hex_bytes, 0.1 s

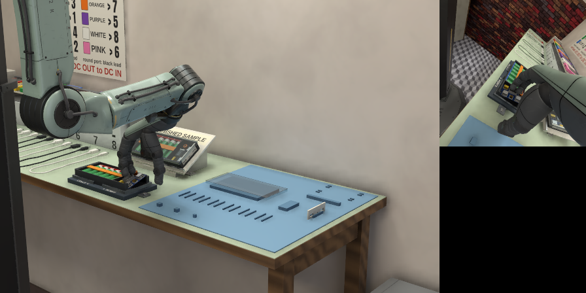R -185 540 1642, 0 100 0, -76 0 65, 84, tips 20 5 149, 31 108 150, 8 108 150, -14 48 80. Camera 596, 0 28 96, 100 0 0

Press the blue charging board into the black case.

7F480880A800800800439800800800800800800800800800800800800
